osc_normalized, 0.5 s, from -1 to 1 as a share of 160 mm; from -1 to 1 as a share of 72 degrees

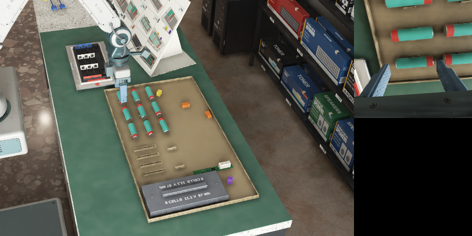R 492 42 43, 1 0 -100, 0 -100 0, 75. Base. Camera 219 -1300 1105, 25 71 -65, 95 -30 4

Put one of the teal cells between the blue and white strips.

[0.000, -0.007, -0.081, 0.000, 0.000, 0.000, -0.36, 0.000, 0.000, 0.000]
